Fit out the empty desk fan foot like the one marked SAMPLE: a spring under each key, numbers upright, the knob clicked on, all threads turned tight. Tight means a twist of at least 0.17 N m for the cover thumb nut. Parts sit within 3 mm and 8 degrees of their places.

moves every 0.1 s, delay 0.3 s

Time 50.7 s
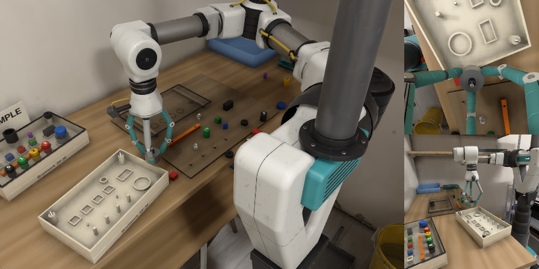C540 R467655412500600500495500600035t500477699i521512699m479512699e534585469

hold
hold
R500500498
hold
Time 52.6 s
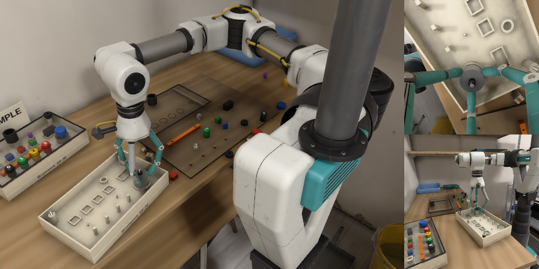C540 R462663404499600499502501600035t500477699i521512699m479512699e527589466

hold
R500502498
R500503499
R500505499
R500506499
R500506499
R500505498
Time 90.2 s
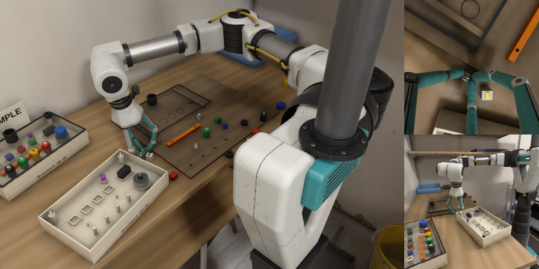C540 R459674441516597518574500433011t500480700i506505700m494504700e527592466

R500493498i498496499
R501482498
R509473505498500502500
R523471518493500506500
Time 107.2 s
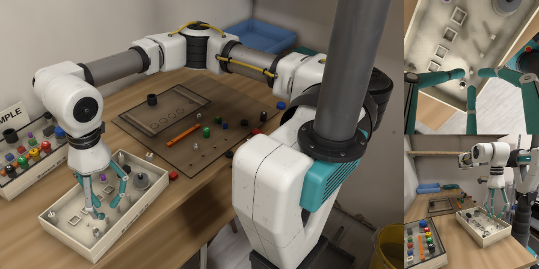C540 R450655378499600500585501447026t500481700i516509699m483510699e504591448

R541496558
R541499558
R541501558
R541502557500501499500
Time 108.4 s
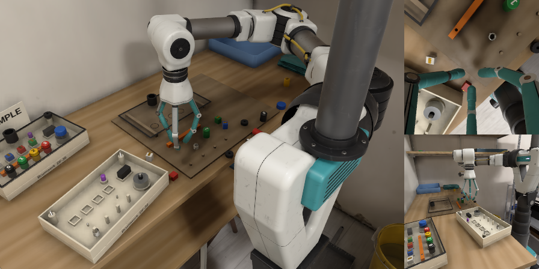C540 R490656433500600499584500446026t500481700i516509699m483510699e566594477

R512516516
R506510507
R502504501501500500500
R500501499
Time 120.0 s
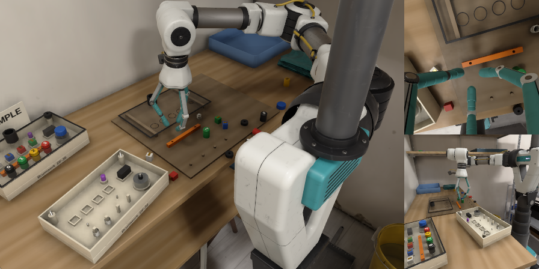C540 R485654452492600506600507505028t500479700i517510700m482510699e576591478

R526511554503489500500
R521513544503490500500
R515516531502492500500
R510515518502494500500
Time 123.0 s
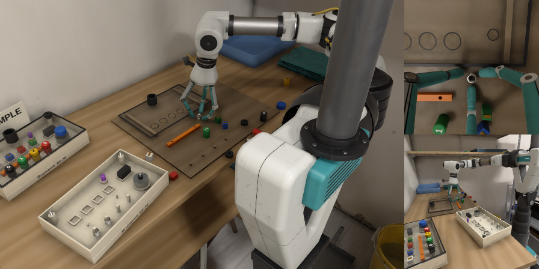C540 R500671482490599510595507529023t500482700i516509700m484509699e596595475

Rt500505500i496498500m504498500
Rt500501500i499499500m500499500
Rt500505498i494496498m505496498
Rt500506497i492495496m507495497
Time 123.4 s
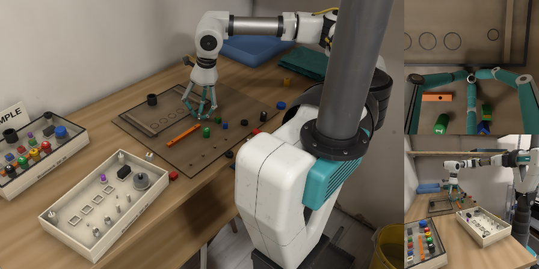C540 R500671482490599510595507529013t500488700i511507700m488507700e596595475

Rt500507498i492495497m508495497
R499493498500501500500
R498484495m508496497
R494476486500504500500
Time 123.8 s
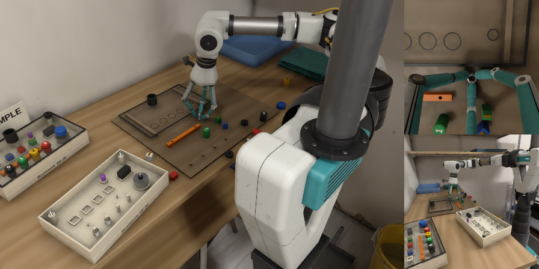C540 R500671482490599510595507529011t500489699i510506699m489506699e596595475

R487474471500506500500
R480476455499509500500
R474479443499511499500
R471481437499513499500
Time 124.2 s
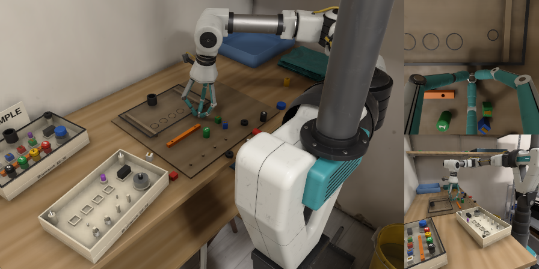C540 R499667481490599510596507527011t500489700i511506700m489507699e595594475

R470483435500514499500
R470485434500514499500
R470486433500515500500e440495498
R470487433500516500500e438494495
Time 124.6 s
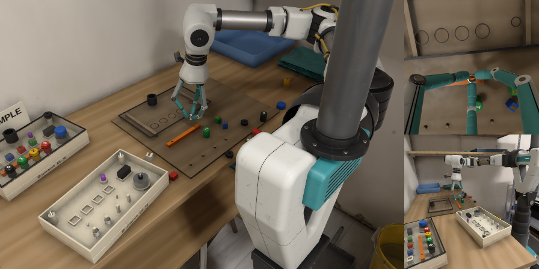C540 R491661464492599510599507515011t500489700i511506700m489507699e581593477

R470488432499517500500
R470490432499517500500
R470491432499517500500
R470491433500517500500
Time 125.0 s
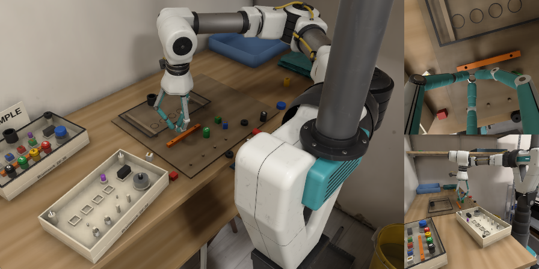C540 R481656443494599512600506498011t500489700i511506700m490507699e560591477

R469492432500517500500e432492473
R469493432501516500500e433482468
R469495432501516500500e435481464
R470497433501515500500e439485461
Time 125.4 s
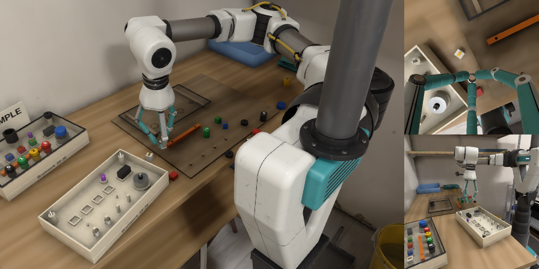C540 R471654422496599512598506480011t500489700i511506700m490507699e537590470

R471500433500515500500
R472503437500514500500
R475508442500512501500
R480514454500510501500
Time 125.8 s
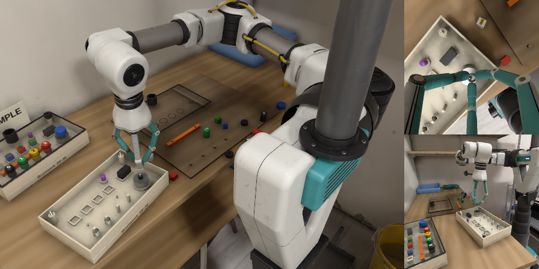C540 R461652401499599513593506463011t500489700i511506700m490507699e515585458

R487519468500508501500
R493519482
R497513492500503500500
hold
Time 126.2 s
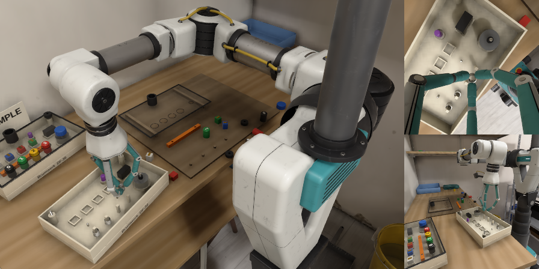C540 R453655384501599514587506451011t500489700i511506700m490507699e502586446

hold
hold
Rt500505498i491496497m507496498
hold
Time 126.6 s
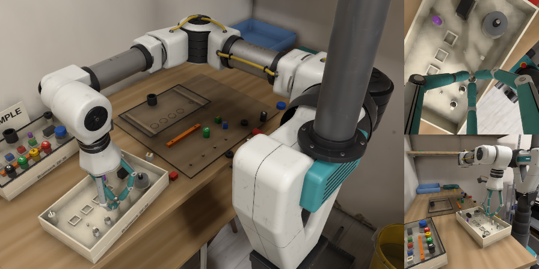C540 R451660381501599513585506448011t500489700i511506700m490507699e501588445

hold
hold
R500500499499500500500
R500502499
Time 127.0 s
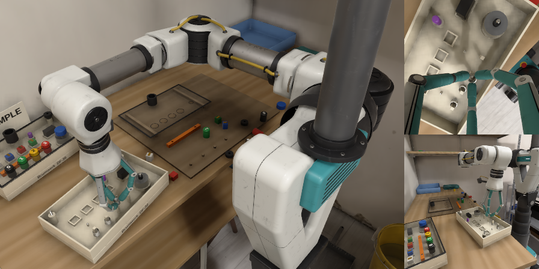C540 R451660381501599513585506448011t500489699i510507700m489507700e501588445

R500503499
R500506499
R500507499
R500509499
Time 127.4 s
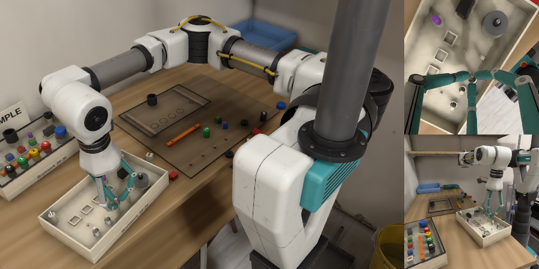C540 R451660381501599512585506448011t500489699i510507700m489507700e501589445

R500509499i492494497m508496497
R500509498
R500509498
R500509498
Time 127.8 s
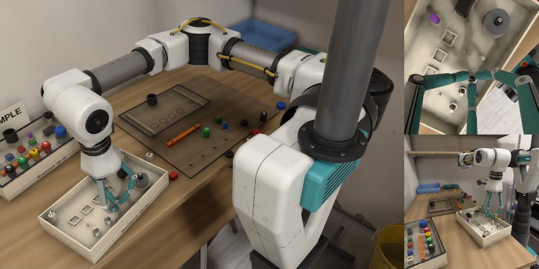C540 R451663382501599512585506448011t500489699i510507700m489507700e501590445

R500508499
R500508499
R500507499
hold
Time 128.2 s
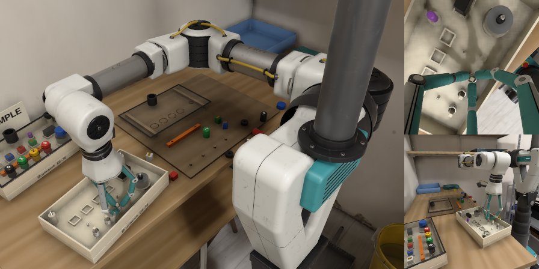C540 R451666381501599512585505448011t500489699i511506700m489507699e501592445

hold
hold
hold
hold
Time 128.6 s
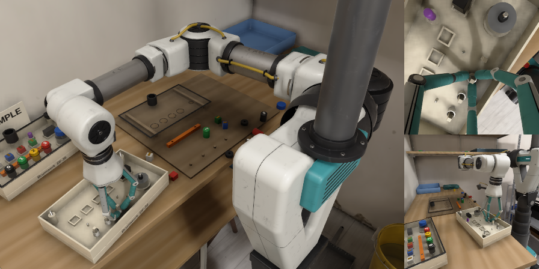C540 R451668381501599512585505448011t500489699i511506700m490507699e501593445

R500501499
hold
hold
Rt500503499i496498498m503498499
Rt500500501i499500500m500500501
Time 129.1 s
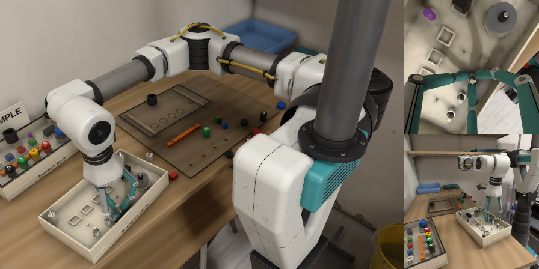C540 R451668381501599512585506448011t500489699i511506700m490507699e501593445

Rt500499500i501501500m499501500
Rt500498500i501501500m499501500
Rt500498499i502501500m498501499
Rt500497500i502501500m497501500
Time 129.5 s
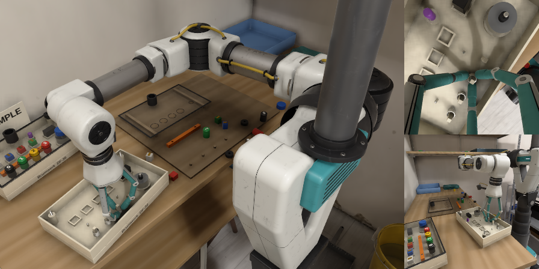C540 R451668382501599512585506448014t500488700i512507700m489508700e501593445

Rt500493500i505503500m494503500
Rm496502500
Rm497501500
hold
R501494499
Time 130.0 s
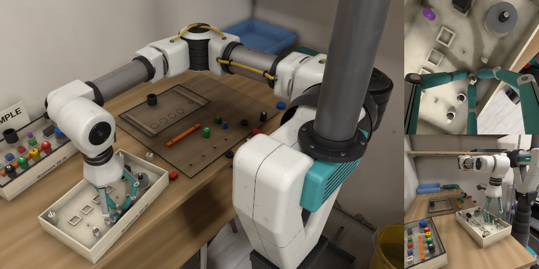C540 R451669382501599512585506448024t500482700i516509700m484510699e501593445

R502484500500499500500
R509475507500497500500
R521472517499494500500
R535476528499491499500
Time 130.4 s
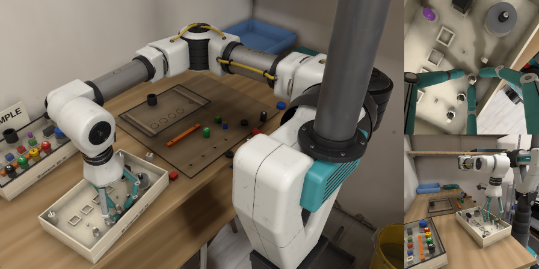C540 R451667382501599512585505448028t500480699i517510700m483510699e502593445

R545480537498489499500
R552486543498487498500
R554489545498487498500
R556493546498486498500
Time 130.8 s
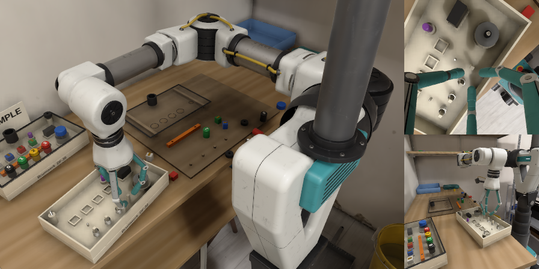C540 R460659389500599511589505455028t500480699i517510700m483510699e510589454

R555495545498485498500
R556497545498484498500
R555498545498484498500
R555498545498484498500
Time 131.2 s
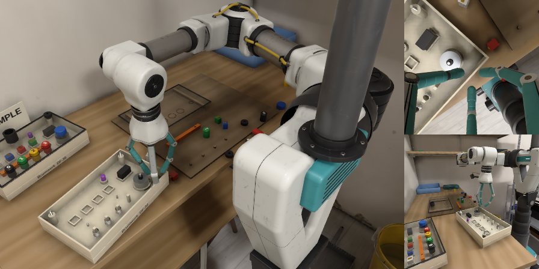C540 R478657403500600509595503469028t500480699i517510700m483510699e531588468

R555499545498484498500
R555500545498483498500e595501513
R555502546498483499500e599500505
R555503545498484499500
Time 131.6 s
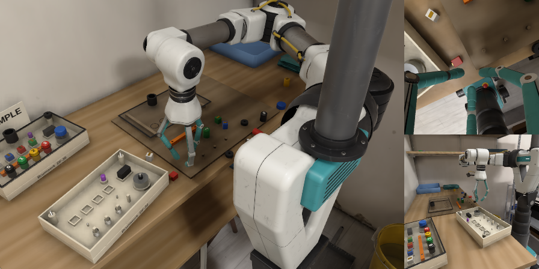C540 R496656418500600506599501486028t500480699i517510700m483510699e558589476

R556504545498484499500
R555505545498485499500
R554506545498485499500
R551507542499486499500
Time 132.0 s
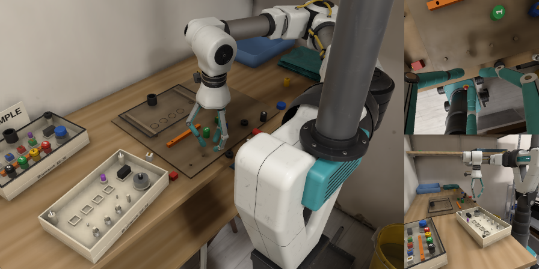C540 R514657433500600503600500504028t500480699i517510700m483510699e589590476

R547509538499487500500
R538512531499489500500
R528515522499491500500
R517514513
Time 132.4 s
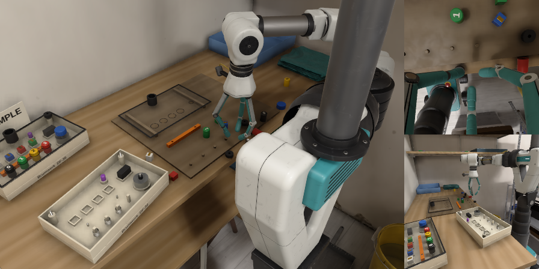C540 R531660446500600501598500520028t500480699i517510700m483510699e616590468

R508509506
R503504502
R501501500501499500500
R500499499
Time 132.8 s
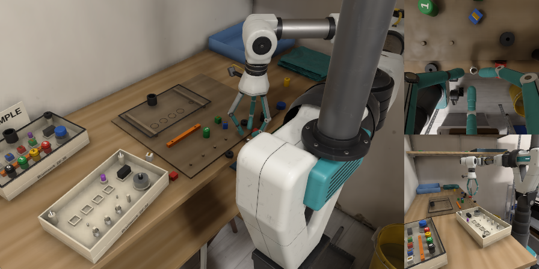C540 R538665452500600500596501528028t500480699i517510700m483510699e626591462

hold
R499499498500500500500
R499504498
R499511498
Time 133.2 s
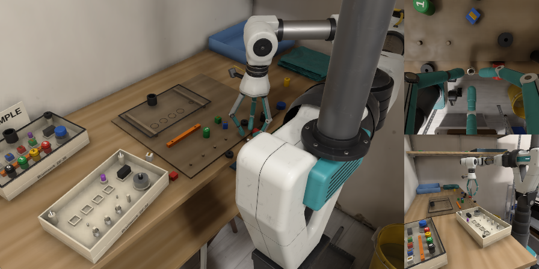C540 R539665453500600500596500528028t500480699i517510700m483510699e627591462

R500517499
R500520499
R500519499
R500515498
R500509499
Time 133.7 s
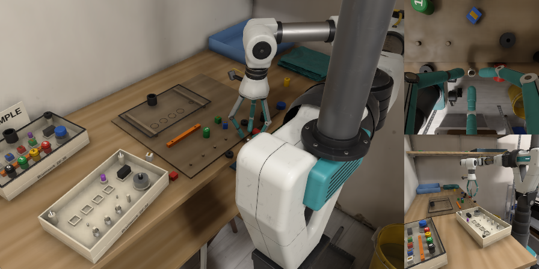C540 R538669453500600500596500528028t500480699i517510700m483510699e626591462

hold
hold
hold
hold
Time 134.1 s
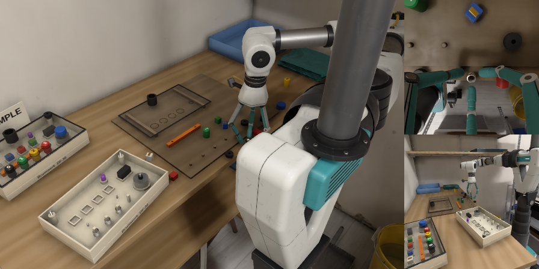C540 R538674453500600500596500528028t500480699i517510700m483510699e626592462

hold
hold
R499498498
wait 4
Rt500505500i495497500m504498500
hold
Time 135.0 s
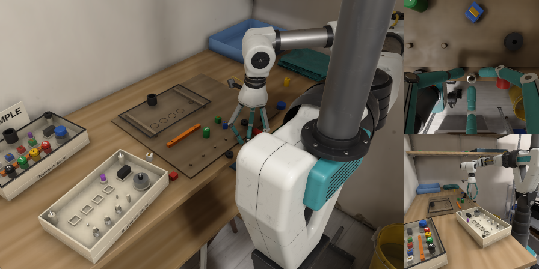C540 R538674452500600500596500528028t500480699i517510700m483510699e626592462

Rt500505500i495497500m504498500
Rt500505500i495497500m504498500
Rt500505500i495497500m504498500
Rt500505500i495497500m504497500
Rt500502499i497498498m502498499
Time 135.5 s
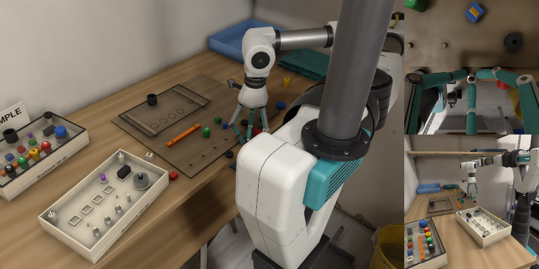C540 R538674452500600500596500528015t500486699i511507700m487508699e626592462

Rt500505498i492495496m507495497
R499494498
R497484496500501500500i493496497m507496497
R488476489500504500500t500505498
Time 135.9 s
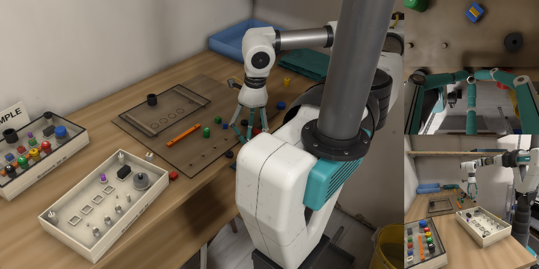C540 R538674452500600500596500528012t500488699i510506699m488507700e626592462

R476474479500507500500i494497498e473495515
R462477469500510499500e454498525
R452480461500512499500
R447483456500514499500
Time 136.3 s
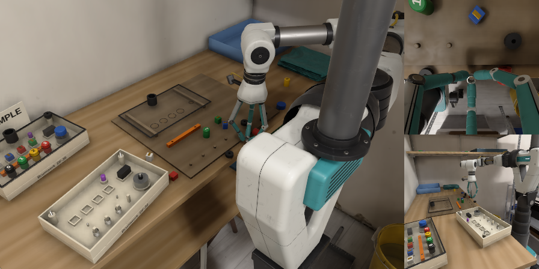C540 R535668450499600500597501525011t500488699i509505699m489507699e623592464

R445485453500516500500
R444486453500517500500
R443487453500518500500e415498512
R443488453500518500500
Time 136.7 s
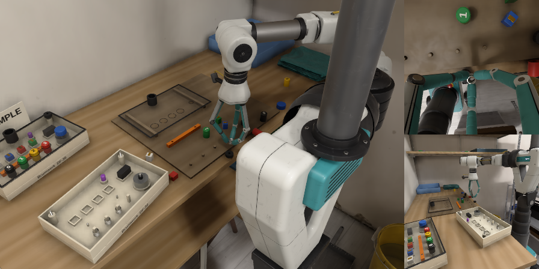C540 R519663438500600500599500511011t500489699i510505699m489507699e599592474

R443489452500518500500
R443490452500519501500i493498498
R443491452500519501500
R443492452500519501500
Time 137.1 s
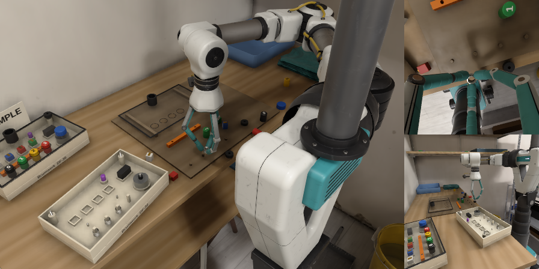C540 R501659424501600500600499491011t500489699i510505699m489507699e570591478

R443493452500518501500e425495476
R443494452500517500500
R444495453500516500500
R446497455500515501500
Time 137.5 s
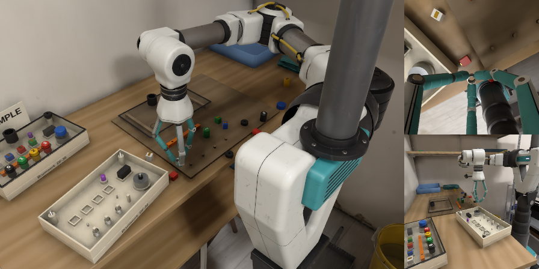C540 R482657409500600500596500471011t500489699i509506699m489507699e543590473

R451500459500514501500
R460505466500512501500
R472512476500510501500
R483513485
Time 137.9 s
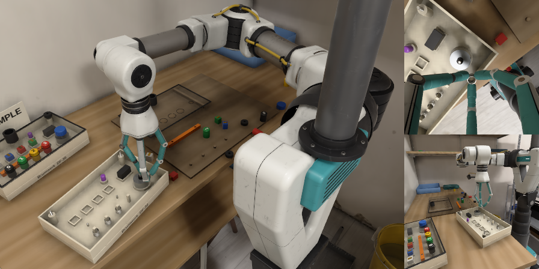C540 R464656396501600500589499455011t500489699i509506699m489507699e521589462

R492510492
hold
R500501498
hold
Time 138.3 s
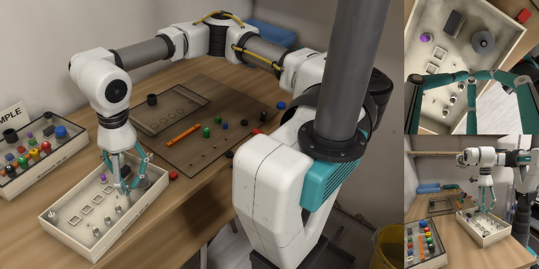C540 R456659390500600500585500447011t500489699i509506699m489507699e514591457

hold
hold
R500500500501500500500
hold
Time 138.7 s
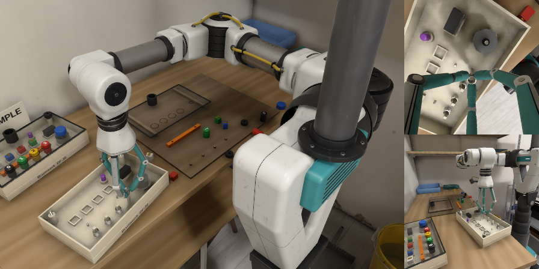C540 R456660390500600500585500447011t500489699i509506699m489507699e514591457

R500502500
R500503499
R501506499t500504499i493496497m508497497
R501507499
R500509499
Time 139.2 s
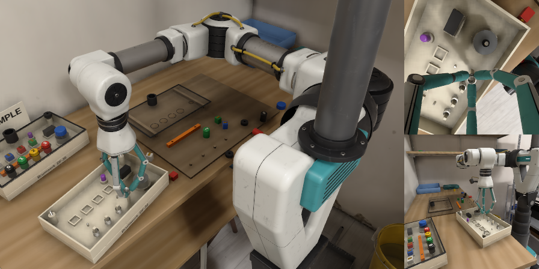C540 R456660390500600500585500447011t500489699i509506699m489507699e514591457

R500509499
R500509498i493498498m506495498
R500509498
R500509498
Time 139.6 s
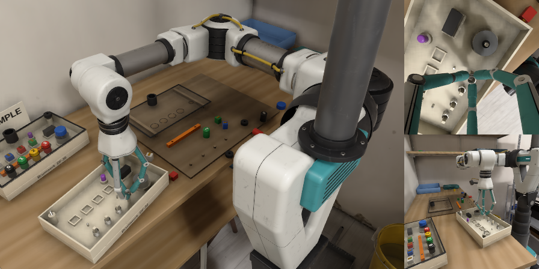C540 R457663390500600500585500447011t500489699i510505699m489508699e514593457

R500509499
R500508499
R500507499
hold
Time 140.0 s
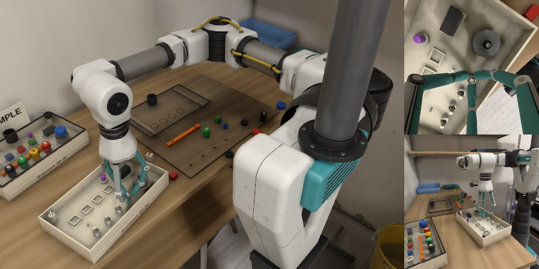C540 R456666390500600500585500447011t500489699i509505699m489507699e514595457

hold
hold
hold
Rt500502500i496499499m504498499
